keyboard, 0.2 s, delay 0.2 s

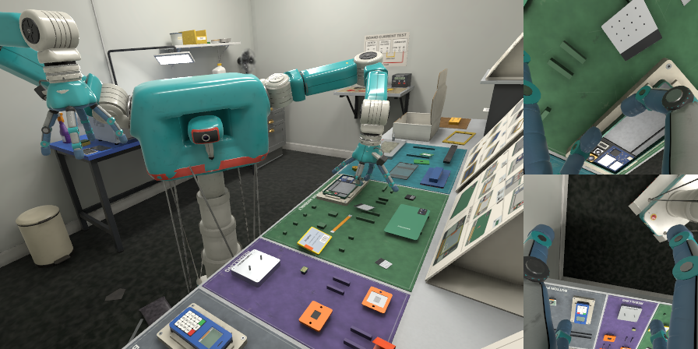R -380 159 608, 1 100 -1, 94 0 34, 126, tips 0 -73 123, 72 0 123, 0 72 123, -72 0 123. L 278 400 834, -9 100 1, -63 -5 -77, 29, tips 0 21 111, 94 0 111, 0 -21 111, -95 0 109. Base. Camera 447, -3 39 92, 100 7 0

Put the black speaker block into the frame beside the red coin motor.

L> d40 f7 s7 e1 l2
